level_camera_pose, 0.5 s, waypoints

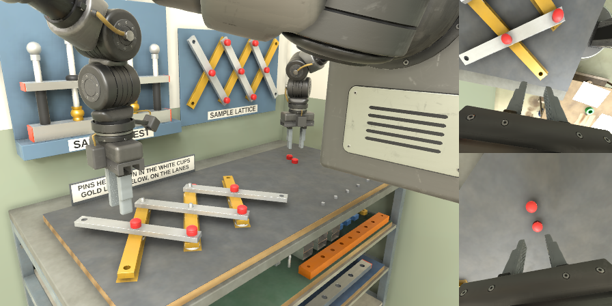R 245 339 1192, 0 100 -1, 98 0 21, 35. L -193 271 557, 0 100 0, 67 0 -74, 32. Camera 433, 0 30 95, 100 -1 0
R561585548500600499598500521035 L452568389500600500567500426032

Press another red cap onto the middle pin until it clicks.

R562586551500600500597500522035
